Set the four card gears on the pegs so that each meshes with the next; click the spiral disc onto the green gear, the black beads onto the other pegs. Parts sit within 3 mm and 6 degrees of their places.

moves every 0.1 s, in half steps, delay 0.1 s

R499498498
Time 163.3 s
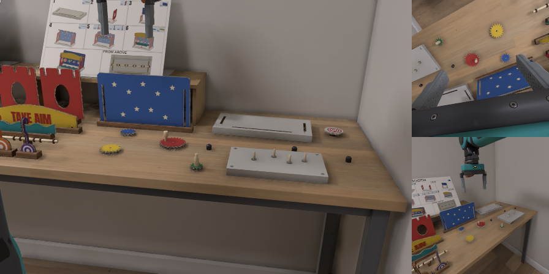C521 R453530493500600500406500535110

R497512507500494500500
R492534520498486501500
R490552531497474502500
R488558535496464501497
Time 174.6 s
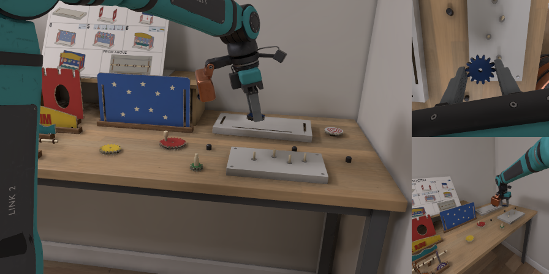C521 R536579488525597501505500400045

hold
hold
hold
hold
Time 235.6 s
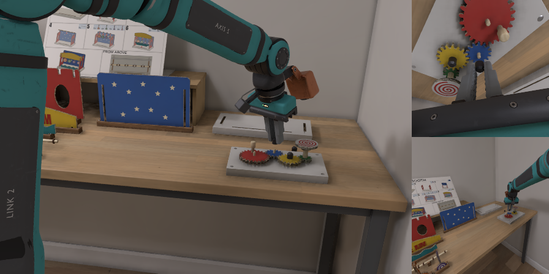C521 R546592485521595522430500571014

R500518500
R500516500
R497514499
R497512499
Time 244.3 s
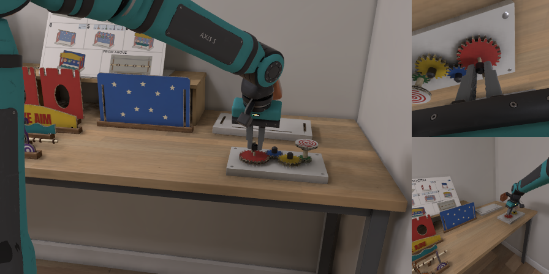C521 R532596480506595531402500520014

R497514499
R499512498
R499508498
R497502499500498500500
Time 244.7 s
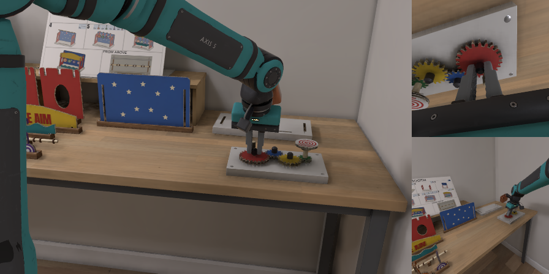C521 R532598480506595531402500520014

R497502499
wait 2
R498506501
R498510501
R498512501
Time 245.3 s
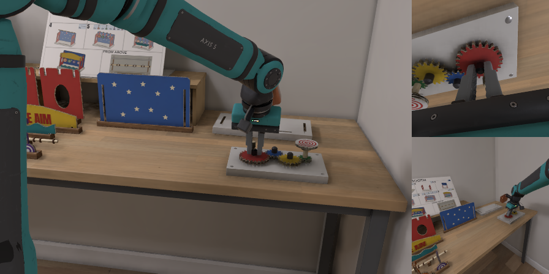C521 R532599480506595531402500519014

R498514501
R498516501
R498514501
R498514501
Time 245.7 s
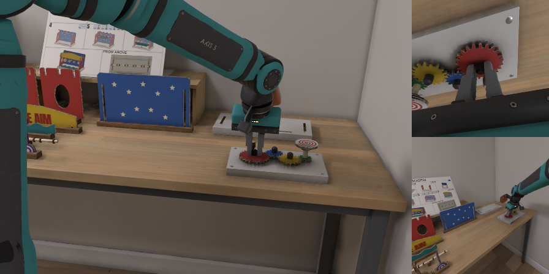C521 R532599480506595531402500519014

R498512501
R498506501
R499498498
R499492498
R498486497
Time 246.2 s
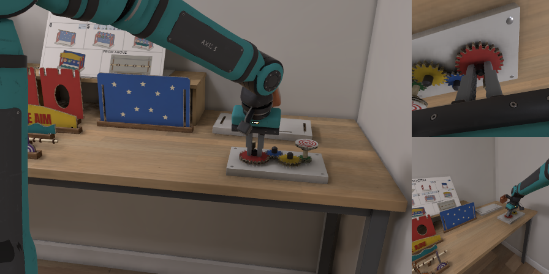C521 R532600480506595531402500519014

hold
hold
hold
R499492498
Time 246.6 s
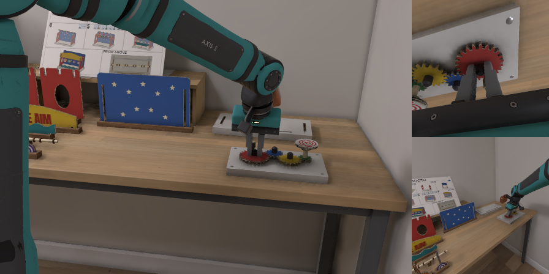C521 R532600480506595531402500519014

R497496499502500499521
R497498499
hold
hold
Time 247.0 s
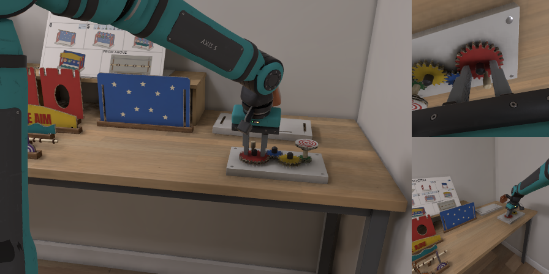C521 R532599480506595531402500519035

hold
hold
R499498498
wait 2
R496470491
R498442479500500500512
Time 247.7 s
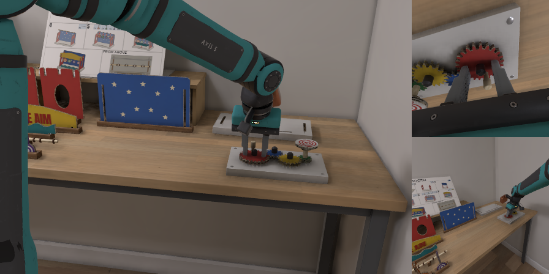C521 R532600480506595531402500519035

R506410467
R516396460500500500540
R524394457500500500540
R525400459500500500522
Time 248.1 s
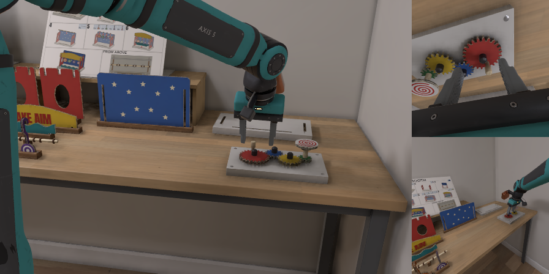C521 R534586474506595532402500519079

R522418465
R517434472
R509458482
R503478491
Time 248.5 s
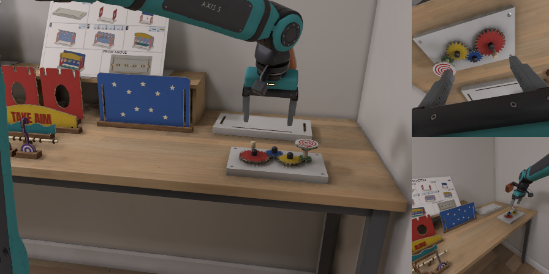C521 R538573469506595532402500519090

hold
hold
hold
hold
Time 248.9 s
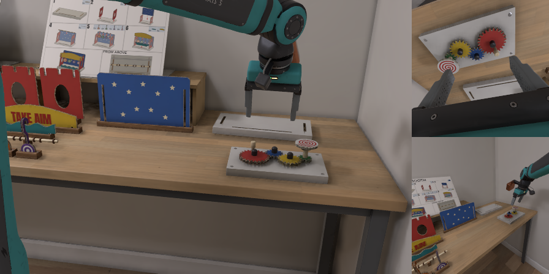C521 R538571468506595531402500519090

hold
hold
hold
hold
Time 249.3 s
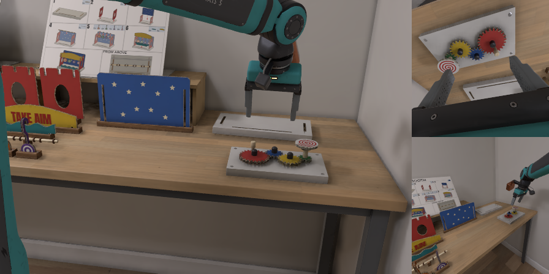C521 R538571468506595531402500519090

hold
hold
hold
hold
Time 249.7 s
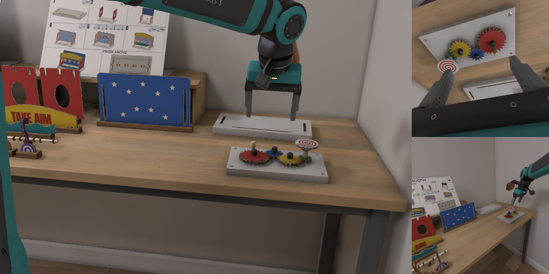C521 R538571468506595531402500519090

done
